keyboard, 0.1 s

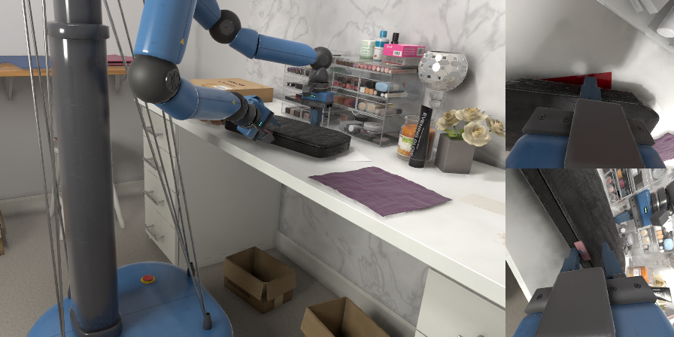R 70 323 1299, 49 44 75, 51 -84 16, 44. L 228 346 1467, 3 100 1, 75 -1 -67, 0. Base. Camera 1126, 2 32 95, 100 -6 0

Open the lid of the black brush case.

R> i1 j1 x4 L> z4
